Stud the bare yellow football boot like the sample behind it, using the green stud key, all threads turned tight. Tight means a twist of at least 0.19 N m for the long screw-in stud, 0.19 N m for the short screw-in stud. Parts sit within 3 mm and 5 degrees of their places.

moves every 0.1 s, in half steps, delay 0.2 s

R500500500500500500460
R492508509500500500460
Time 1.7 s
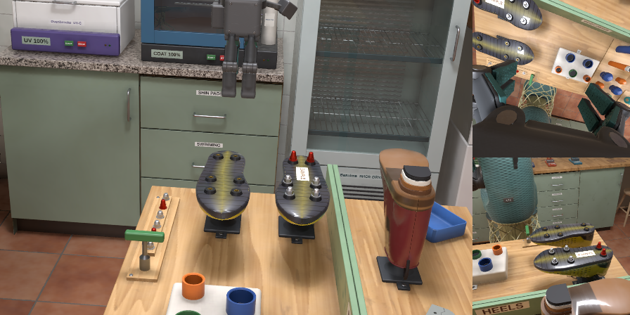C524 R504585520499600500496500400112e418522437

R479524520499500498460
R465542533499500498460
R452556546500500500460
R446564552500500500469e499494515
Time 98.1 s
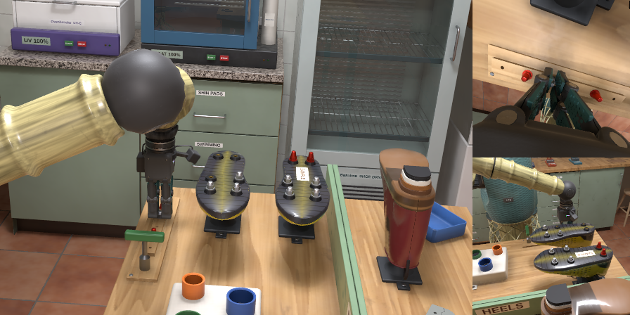C524 R466681590500600500494500400009e470576479

R500454500500488500500e496486487
R502442499500470500500e498490482
R502438499499440498500e503502478
R500438500499412498500e508514478
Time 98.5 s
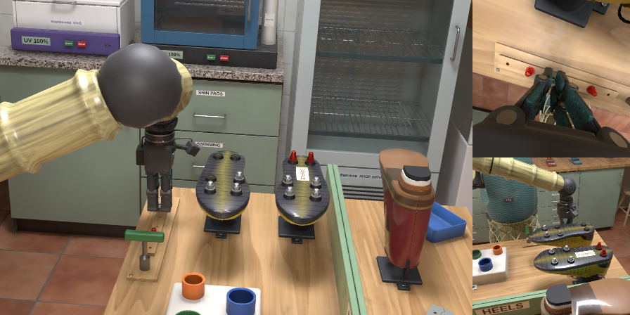C524 R466675590500600500498500400009e469573478

R500440500498398501500e509520478
R499440498498396501500e509520482
R498440501499396498500e509520482
R500438500499398498500e509518489
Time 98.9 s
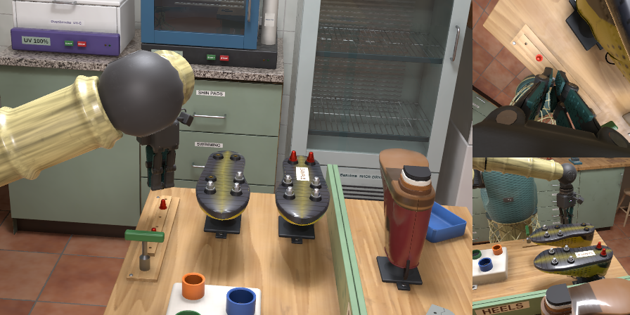C524 R466661590500600500555500416008e471575473

R502440499497398499500e508518491
R505442496498400501500e508518491
R508446493500402500500e507518489
R519452487499404498500e508520485
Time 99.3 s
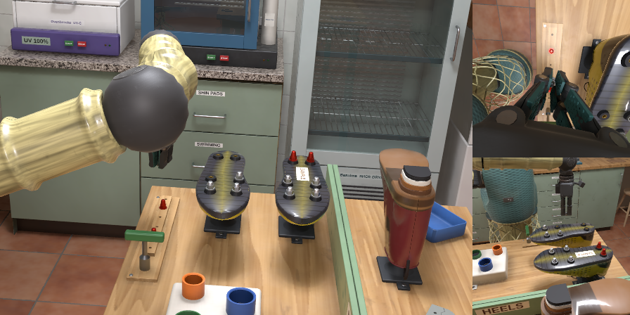C524 R466648590500600500598500480008e472579470

R530460482499404498500e509524482
R536470475498406501500e510528480
R541484471498408501500e511534477
R543492471499410498500e512540473
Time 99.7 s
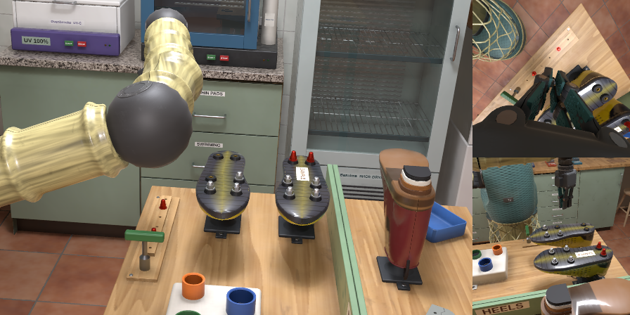C524 R470637587500600500586500552008e474584466

R545496470499410498500e511538475
R544500468499410498500e509536476
R545502470499408498500e509536476
R545500470499410498500e508534478
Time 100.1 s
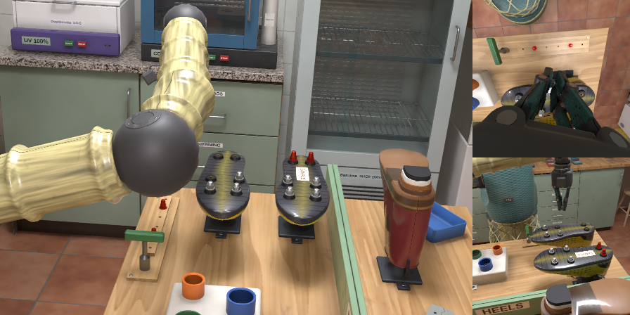C524 R480634580500600500533500594008e477592461

R543506471497408499500e506534481
R536520475497406499500e507540483
R529534480500408500500e506540481
R515536489500430500500e501514485
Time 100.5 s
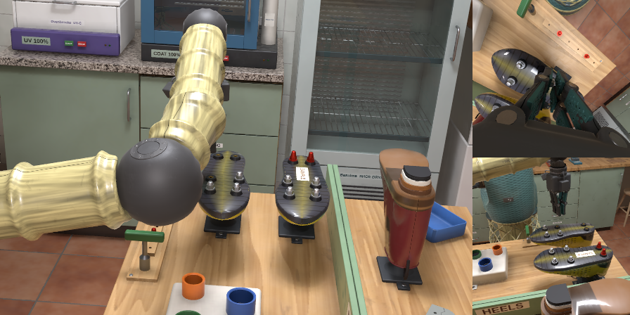C524 R489634574500600500464500593008e478600456

R505532496499456498500e496488489
R499516503499478498500e496484495
Re497490499
R500500500
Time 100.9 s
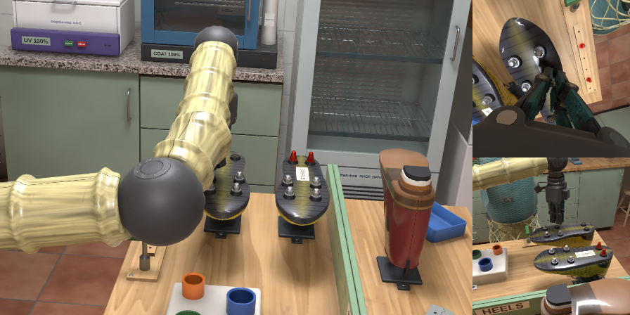C524 R493642571500600500422500562008e479604453

hold
hold
R500504500
R500508500
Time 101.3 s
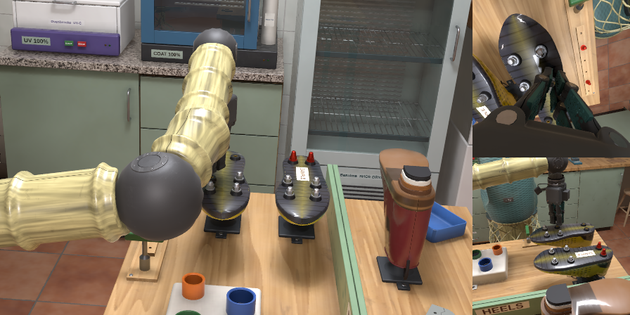C524 R493642571500600500420500560008e478602452

R500508500
R498508501
R498510501
R500510500
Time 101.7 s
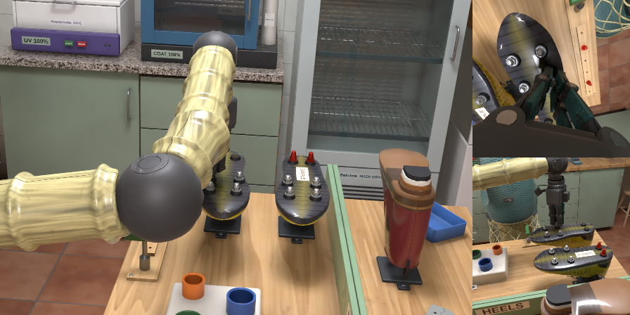C524 R493644571500600500420500560008e479603452

R500510500
R500500500
hold
hold
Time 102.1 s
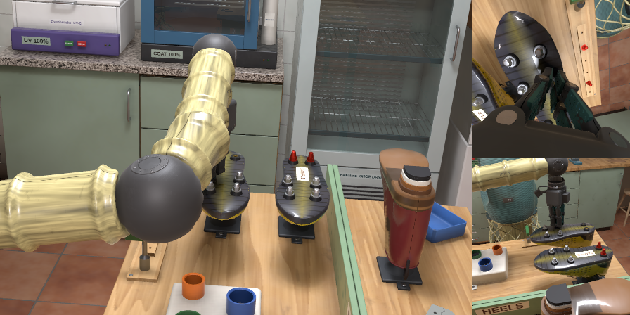C524 R493645571500600500420500560008e479603452

hold
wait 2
R500500500500544500500e497490499
R500502500500588500500e496480499
R500502500500602500500e495478497
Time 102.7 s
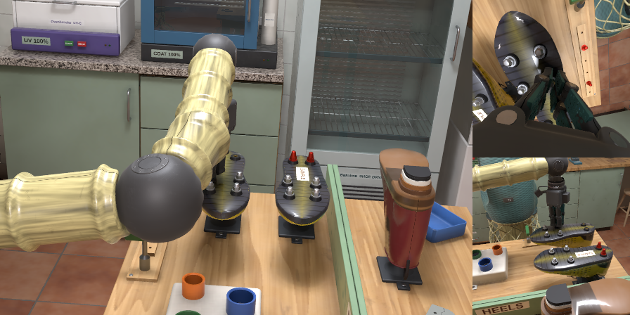C524 R493645571500600500423500564008e479603452

R500502500501604502500
R500502500501604502500e493472498
R500500500500604500500e493476498
R500500500500604500500
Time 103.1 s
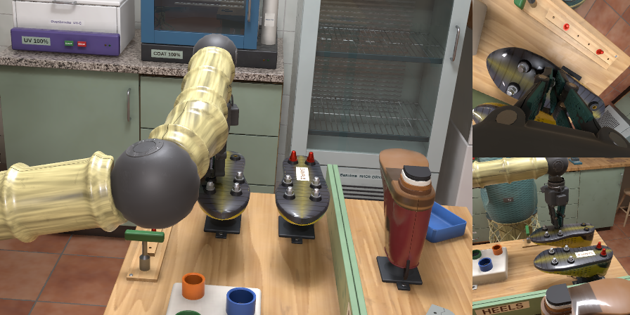C524 R493645571500600500490500599008e477598452

R500500500500604500500e490466501
R500500500500604500500e492472501
R500500500500602500500e490470501
R500500500500604500500e488466502
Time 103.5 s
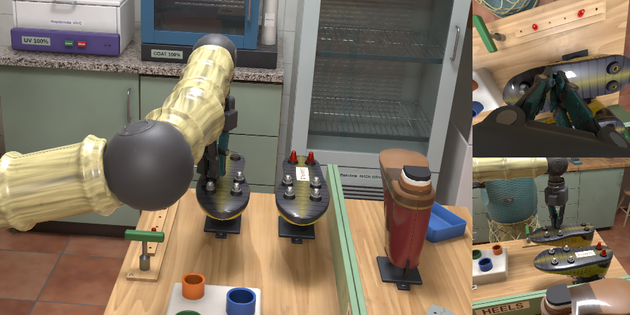C524 R493645571500600500564500577008e475591452

R500500500501604502500e488466502
R500500500501604502500e489466504
R500500500500604500500
R500500500500604500500e484458508
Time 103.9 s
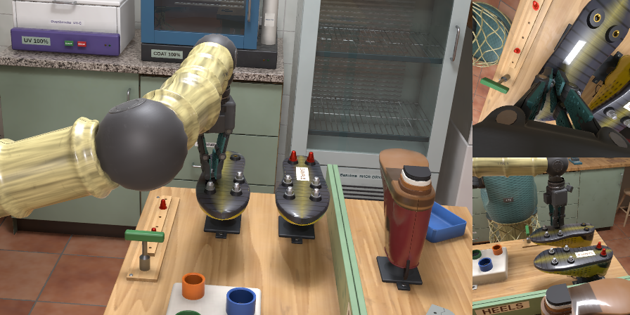C524 R493645571500600500600500509008e473584452

R500500500500604500500e485464507
R500498500500604500500
R500498500500604500500e480456511
R500498500500606500500e480460511
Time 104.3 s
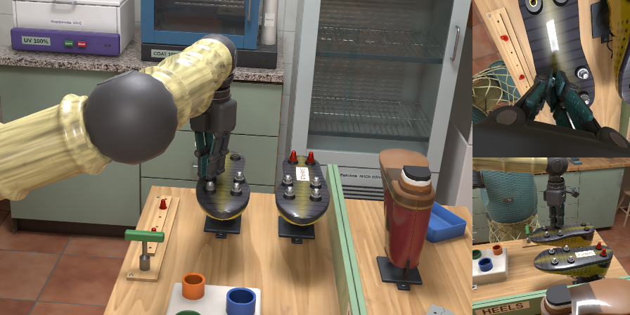C524 R493645571500600500576500435008e470576453

R500498500500608500500
R500496500500608500500e473450515
R500496500500608500500
R500496500500608500500e468448519
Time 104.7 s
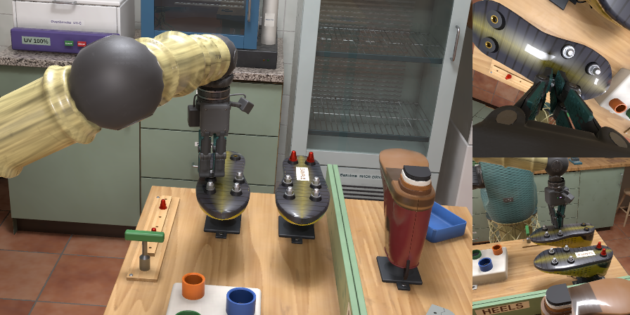C524 R493645571500600500505500400008e465565456

R500494500500610500500e467450522
R500494500500610500500e464446525
R500494500500602500500
R500494500500560500500e476466517
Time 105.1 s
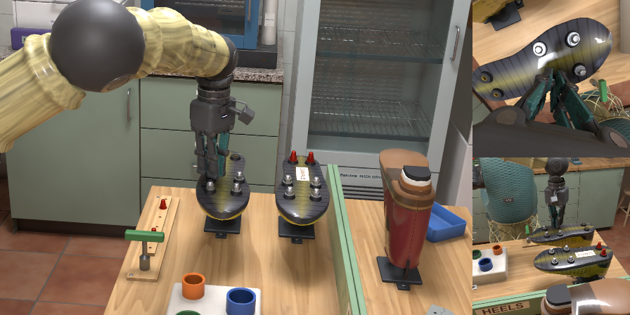C524 R493645571500600500429500430008e459555460

R500494500499520498500
hold
hold
R500496500500498500508
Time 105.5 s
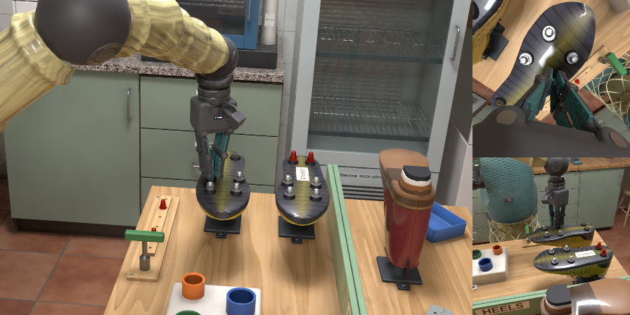C524 R493645571500600500408500461008e454548465

R500498500500492500500
R498500501500452500500e520526483
R498502501500408500500e535550471
R502504499500392500500e537556471
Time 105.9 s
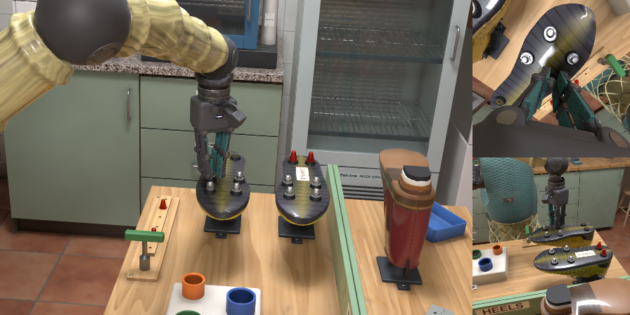C524 R493645571500600500411500455017e454548464

R500502500499392498500e534554476
R498500501499390498500e531552479
R500500500498392501500e530552482
R500500500498392501500e527550485
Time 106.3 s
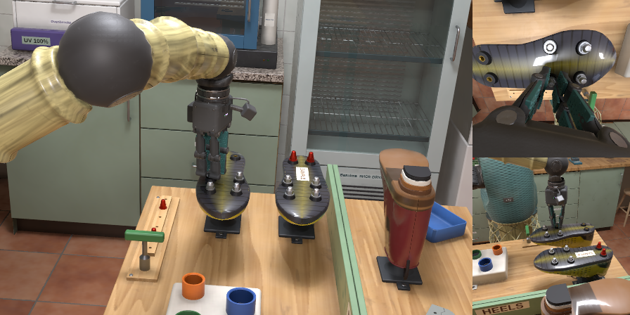C524 R493645571500600500472500404017e461559458

R501500502499392498500e525548485
R500500500499394498500
R500502500498396501500e520542491
R498502501498394501500e521546493
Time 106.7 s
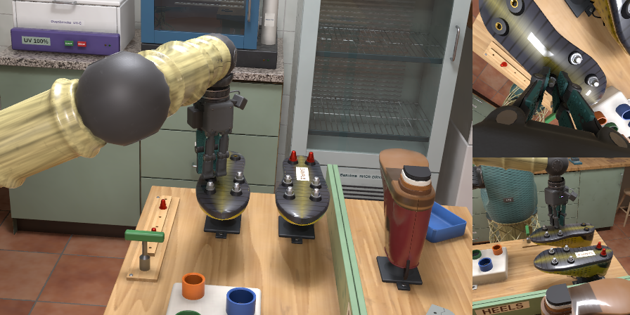C524 R493645571500600500551500414017e467570455

R501500502500396500500e516542492
R498498501500396500500e515540493
R498500501499398498500e515538495
R500502500499396498500e514536497
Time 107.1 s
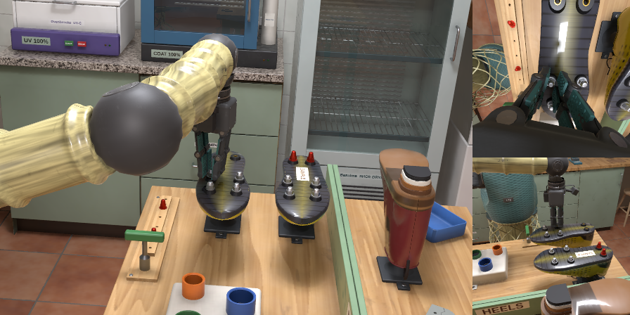C524 R493645571500600500597500477017e471579453

R500502500499396498500e512534498
R500500500500396500500e511532501
R500498500498396501500e511532501
R500500500497396499500e511534501
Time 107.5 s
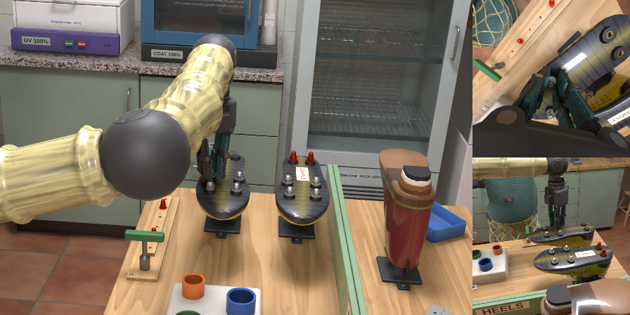C524 R493645571500600500585500553017e474587452

R500502500499396498500
R498500501500398500500e508530499
R498500501500396500500e509532501
R501502502500396500500e507528502
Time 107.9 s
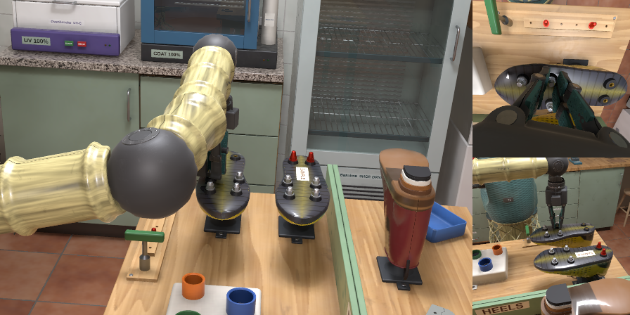C524 R493645571500600500521500598017e476594452

R500500500499396498500e507528502
R500498500499396498500e507528502
R500500500497406499490
R499500503500444500500e503512501
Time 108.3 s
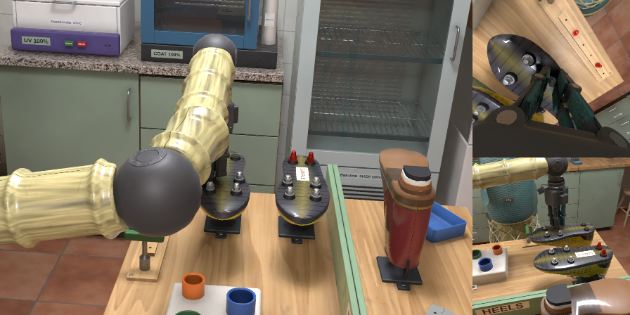C524 R493645571500600500445500584017e478601452

R499500503500482500500
R500500500
R500500500500510500500
R500500500500548500497e497490499
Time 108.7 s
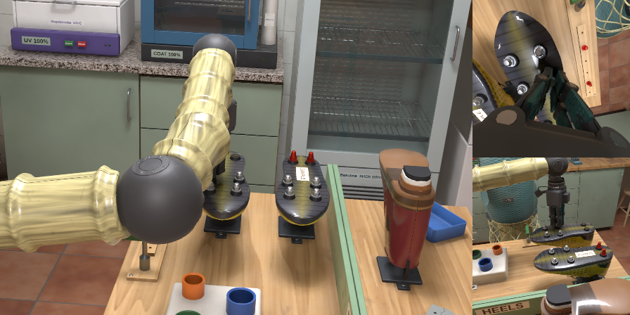C524 R493645571500600500420500560009e479603452

R500500500500586500500e496482499
R500500500500602500500
R500500500501604502500e493472498
R500500500500604500500e495480497
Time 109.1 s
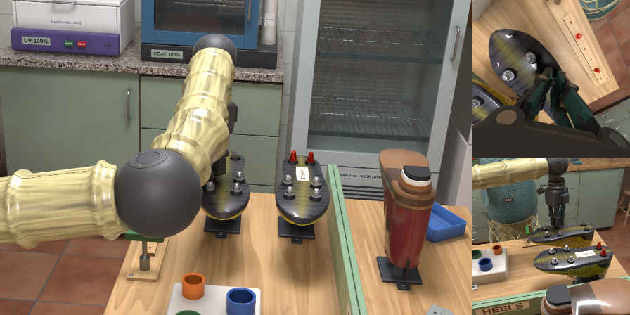C524 R493645571500600500454500589009e478601452

R500500500500604500500
R500500500500604500500e491470499
R500500500500604500500e492472501
R500500500500602500500e491470499
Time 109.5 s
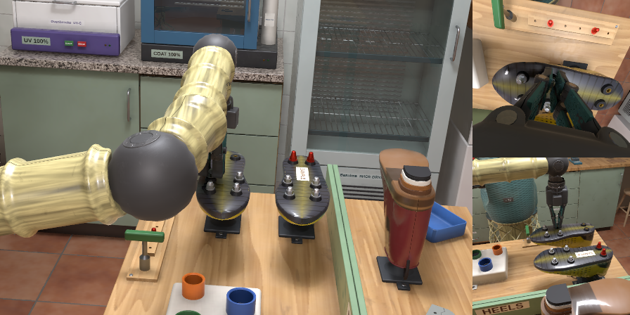C524 R493645571500600500531500595008e477595452

R500500500502604499500e489466499
R500500500500604500500e489468499
R500500500501606502500
R500500500500604500500e486464503
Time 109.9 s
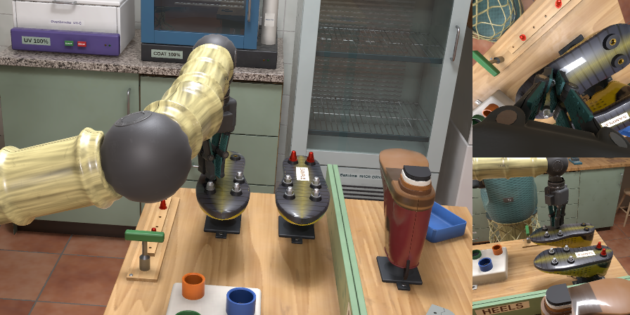C524 R493645571500600500589500545008e475588452

R500500500500604500500e487466504
R500500500500604500500e485462507
R500500500500604500500e485462505
R500500500500604500500
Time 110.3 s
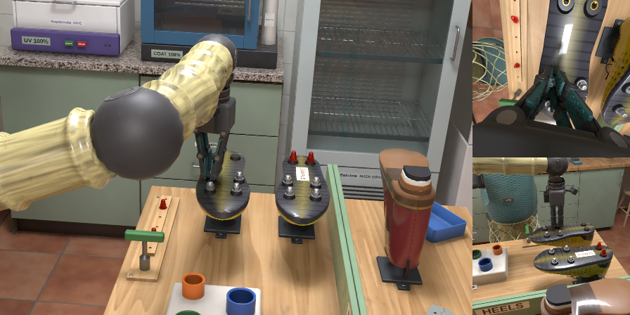C524 R493645571500600500595500468008e472581453

R500500500500604500500e480456509
R500500500500606500500
R500500500501608502500e477454512
R500500500500608500500e477456514
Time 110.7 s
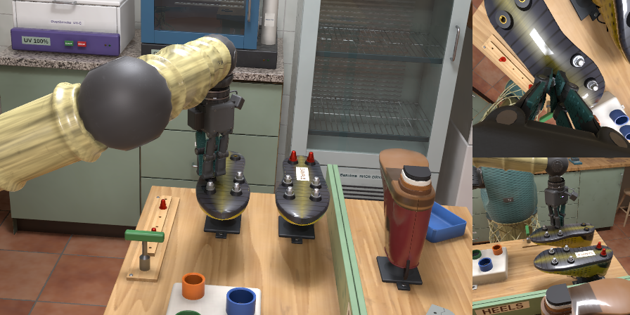C524 R493645571500600500543500410008e468571454

R500498500500608500500e474452517
R500498500500608500500e471450520
R500498500500610500500e468448524
R498498501500612500500e465446527
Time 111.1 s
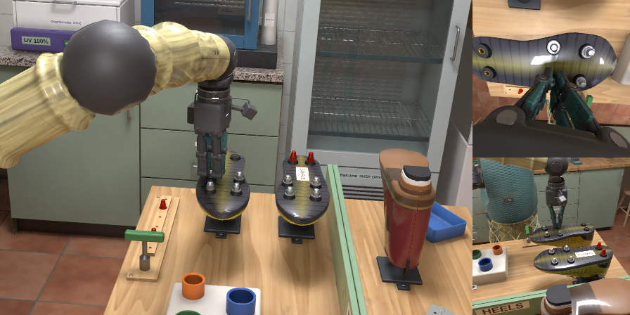C524 R493645571500600500462500408008e463561457

R498498501500598500500
R500498500500556500500
hold
hold
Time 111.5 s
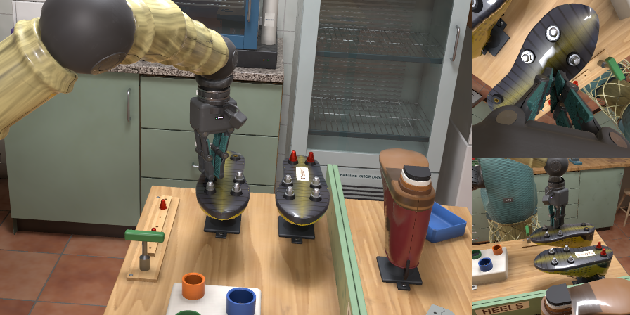C524 R493645571500600500409500459008e455550463

hold
hold
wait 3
R498496501500500500508
R498494501500492500500
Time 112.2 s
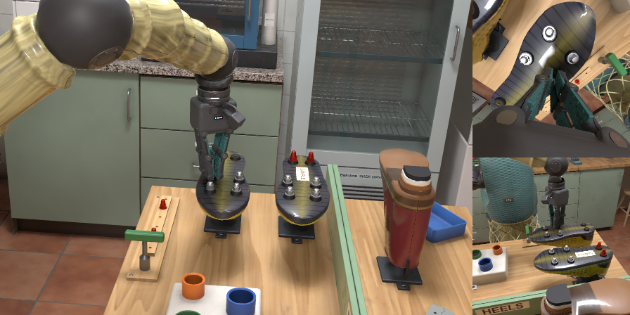C524 R493645571500600500408500461008e454549464

R500496500500452500500e520526485
R500502500499410498500e535550473
R502504499499392498500e537556473
R501502502498390501500e533554478
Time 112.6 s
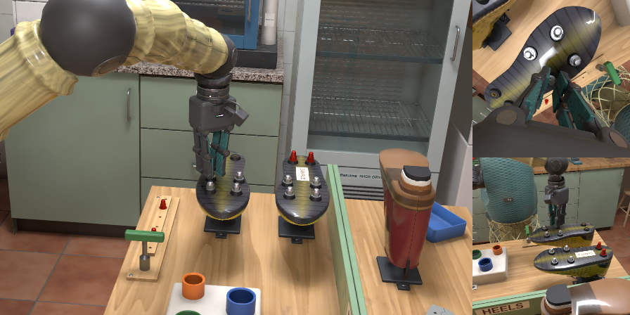C524 R493645571500600500421500439017e456551462

R499500503498392501500e530552482
R498502501500392500500e528550482
R500500500500392500500e526548483
R500500500499394498500e523546488
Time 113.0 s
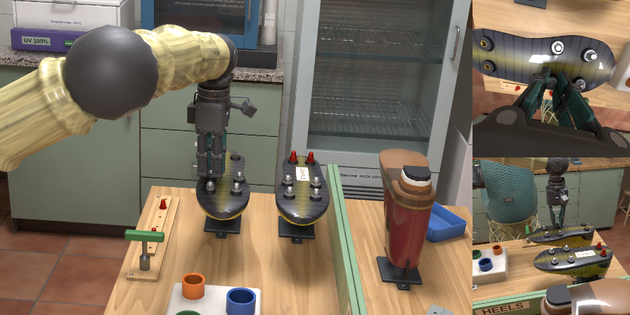C524 R493645571500600500492500400017e463563457

R501500502499396498500e520542489
R500500500500398500500e518542492
R500500500498398501500e519542494
R500500500499398498500e518540496
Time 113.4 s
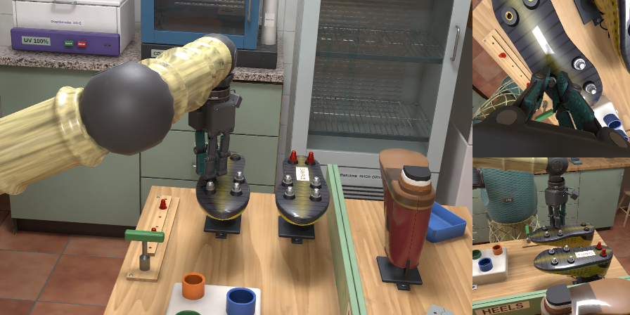C524 R493645571500600500567500426017e469573454

R499500503499396498500e515538495
R498502501499396498500e514538497
R500502500498396501500e513538496
R500500500498396501500e512534498
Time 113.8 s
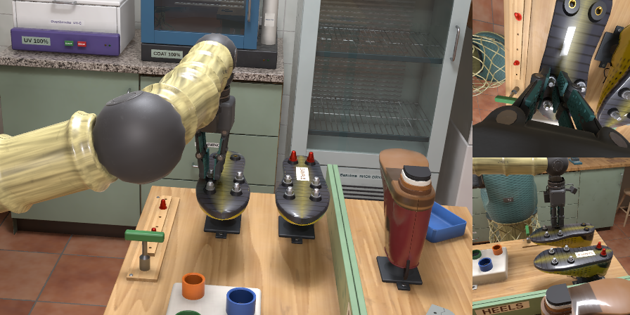C524 R493645571500600500600500495017e472582452

R500500500499396498500e510530499
R498500501499396498500e510532499
R498500501500398500500e510534499
R501500502500398500500e509530501
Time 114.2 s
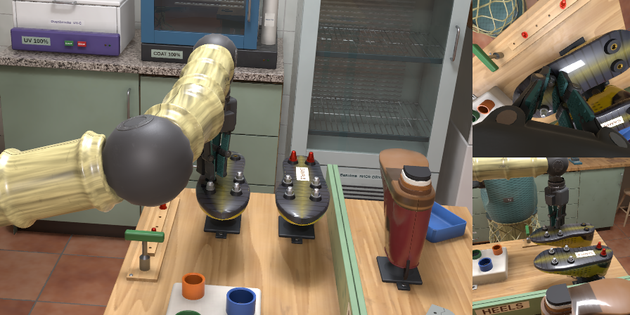C524 R493645571500600500574500568017e475589452

R500500500499396498500e508526504
R500500500499396498500e507526502
R498500501498396501500e507528502
R500500500498396501500e508528504
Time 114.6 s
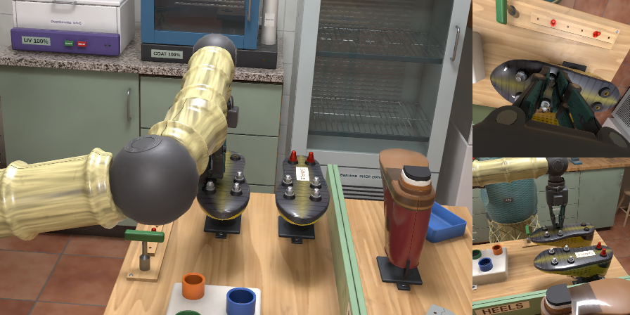C524 R493645571500600500504500600017e477596452

R500500500499396498500e507528502
R498502501499404498490
R498500501500440500500
R500498500500478500500e502510499
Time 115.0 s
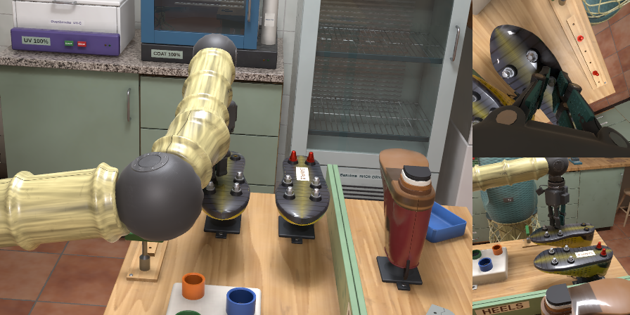C524 R493645571500600500432500573017e479602452

hold
R500500500500508500500
R500500500500546500497
R500500500500584500500e496478499
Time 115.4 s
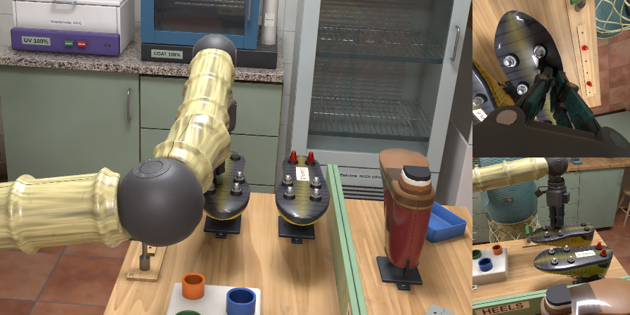C524 R493645571500600500420500560009e479604452

R500500500500600500500e496480499
R500498500501604502500e494474500
R500498500501604502500e493472498
R500498500500604500500e493474498
